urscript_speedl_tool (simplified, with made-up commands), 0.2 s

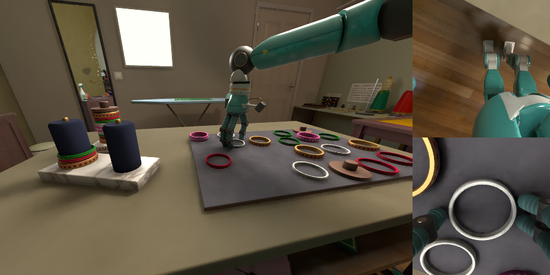R 98 167 433, -2 100 0, -67 -1 -75, 69, tips 0 -43 146, 12 43 147, -12 43 147. L -274 -112 -8, 0 100 0, 83 0 56, 126, tips 0 75 145, 12 -74 147, -12 -74 147. Base. Head -34 20. Camera 192, 0 34 94, 100 0 0

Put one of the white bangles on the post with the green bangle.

right: speedl(in_tool([0.000, 0.000, 0.000, 0.00, 0.00, 0.00]), a=5)
right: rq_move(133)
right: set_thumb([0.000, 0.023, -0.001])
right: set_index([0.000, -0.027, 0.000])
right: set_middle([0.000, -0.027, 0.000])
left: speedl(in_tool([0.000, 0.000, 0.000, 0.00, 0.00, 0.00]), a=5)
left: rq_move(0)
left: set_thumb([0.000, 0.000, 0.000])
left: set_index([0.000, 0.000, 0.000])
left: set_middle([0.000, 0.000, 0.000])
set_base([0.000, 0.000, 0.00])
set_head([0.00, 0.00])
